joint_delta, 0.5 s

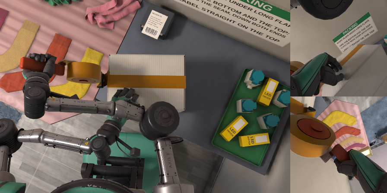R joints 74 -6 -73 91 28 -87 -82, 486 193 409, 99 3 -15, -15 44 -89, 0, tips 38 74 95, 19 34 92, 6 30 76, -8 25 74, -18 28 83. L joints 45 28 -84 129 -14 -82 76, 367 -74 254, 44 -19 -88, -84 27 -48, 11, tips 16 -34 124, 21 -60 126, 4 -60 125, -13 -61 122, -27 -63 110. Torso joints 395. Base. Camera 269 -131 1199, 12 2 -99, 8 -100 -1

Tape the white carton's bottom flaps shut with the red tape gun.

R558522421498557532545500t496513484i499498498m500501498r499501498l503499498 L497500494488499507502521t497521503i500500500m500500500r500500500l500500500 T499 B500500500
